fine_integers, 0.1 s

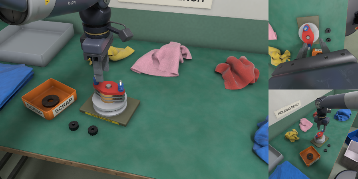R 546 -77 160, 0 -1 -100, -100 -7 0, 44. Camera 37 -313 559, 74 21 -64, 27 -96 0
54608,-7710,16021,22895,-21439,57,4352

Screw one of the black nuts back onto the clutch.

49773,-7140,15863,24069,-20103,54,4362
